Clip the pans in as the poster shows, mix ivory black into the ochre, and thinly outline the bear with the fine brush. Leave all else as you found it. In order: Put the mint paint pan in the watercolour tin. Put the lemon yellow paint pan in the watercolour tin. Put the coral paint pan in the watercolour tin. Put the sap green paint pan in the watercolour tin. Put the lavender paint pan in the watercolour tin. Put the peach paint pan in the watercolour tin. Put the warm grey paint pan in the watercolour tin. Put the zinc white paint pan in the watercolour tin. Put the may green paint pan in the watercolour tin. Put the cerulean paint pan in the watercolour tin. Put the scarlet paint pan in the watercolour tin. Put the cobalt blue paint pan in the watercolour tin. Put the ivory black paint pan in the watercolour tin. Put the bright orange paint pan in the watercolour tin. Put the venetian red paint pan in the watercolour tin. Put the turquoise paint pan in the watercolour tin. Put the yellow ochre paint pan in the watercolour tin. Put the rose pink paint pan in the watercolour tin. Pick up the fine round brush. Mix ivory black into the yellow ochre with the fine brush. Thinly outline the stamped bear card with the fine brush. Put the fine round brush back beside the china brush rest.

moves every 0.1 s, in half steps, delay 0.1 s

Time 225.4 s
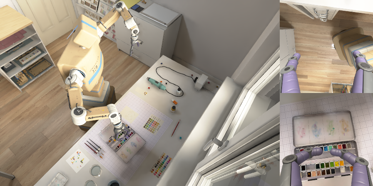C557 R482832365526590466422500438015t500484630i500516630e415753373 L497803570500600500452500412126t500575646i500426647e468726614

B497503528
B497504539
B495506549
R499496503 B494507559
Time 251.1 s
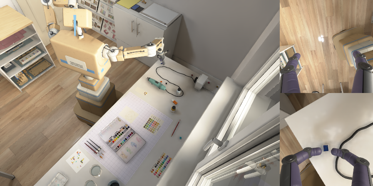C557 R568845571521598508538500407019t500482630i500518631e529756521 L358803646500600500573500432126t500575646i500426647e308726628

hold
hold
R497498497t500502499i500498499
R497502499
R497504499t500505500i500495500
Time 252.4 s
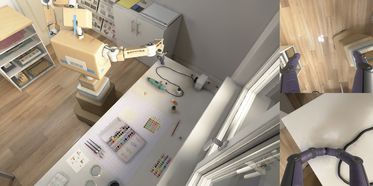C557 R568849573521598508538500407000t500492630i500507630e529758524 L358803646500600500573500432126t500575646i500426647e308726628

R513500527t500499500i500499500
R514500529t500500499i500498499
R513498527
R507492519t500501500
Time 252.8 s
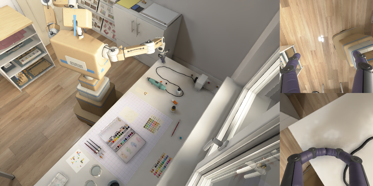C557 R571849579520598508538500407000t500492629i500506630e527759531 L358803646500600500573500432126t500575646i500426647e308726628

R503486507
R498484501t500499500i500500499
R497484499t500497500i500504500
R497486499t500493501i500509500
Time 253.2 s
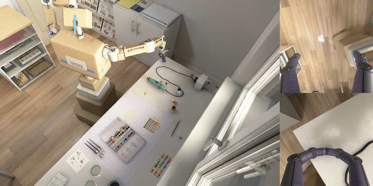C557 R572847580520598508538500407000t500491630i500506630e526759534 L358803646500600500573500432126t500575646i500426647e308726628

R497488499t500495500i500507500
R497490499t500493500i500509500
R497490499
hold
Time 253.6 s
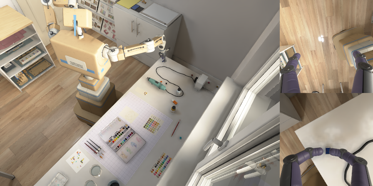C557 R572846581521598508538500407015t500484630i500515630e526758534 L358803646500600500573500432126t500575646i500426647e308726628

hold
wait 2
R496494495501496497500t500498500i500502500
R493494494502492495500t500497500i500503500
R494496491502490495500
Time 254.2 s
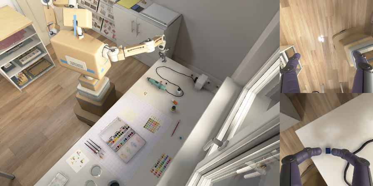C557 R572845580521597509539500408020t500481630i500518630e526757533 L358803646500600500573500432126t500575646i500426647e308726628

R495500493503492497500
R495500493
R495498498502498499500
hold
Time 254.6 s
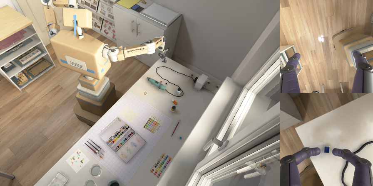C557 R572846579523597511544500410025t500479630i500521630e528757529 L358803646500600500573500432126t500575646i500426647e308726628

R497496499
hold
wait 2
R499496496
hold
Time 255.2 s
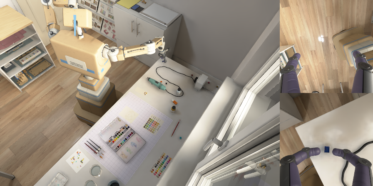C557 R572846579523597512544501410025t500479630i500521630e528757529 L358803646500600500573500432126t500575646i500426647e308726628

hold
hold
R497510499
R497522497499502498500
R497526497
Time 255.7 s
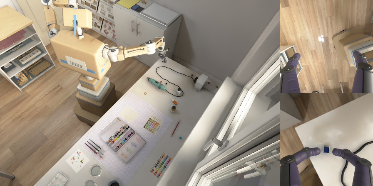C557 R572847579523597512544501410025t500479630i500521630e528758529 L358803646500600500573500432126t500575646i500426647e308726628

R496518500
R497508499500500500500
hold
hold
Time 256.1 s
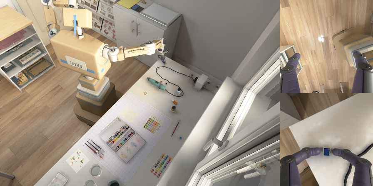C557 R572851579523597511543500410025t500479630i500521630e528760530 L358803646500600500573500432126t500575646i500426647e308726628

Rt500506500i500496500
hold
Ri500496500
Rt500503500i500496500
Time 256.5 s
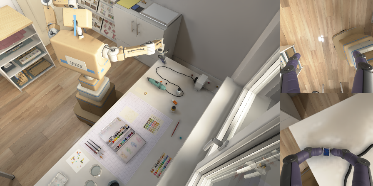C557 R572851579523597511543500410017t500484630i500518630e528760530 L358803646500600500573500432126t500575646i500426647e308726628

Ri500496501
Rt500502501i500496501
Rt500498500i500499500
hold
Rt500501499i500498499
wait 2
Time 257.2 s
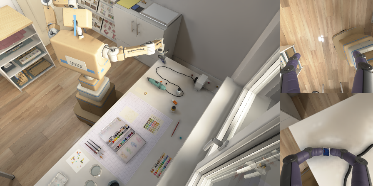C557 R572851579523597511543500410013t500484629i500514630e528760530 L358803646500600500573500432126t500575646i500426647e308726628

R497478499
R497456499
R497432497
R497418497
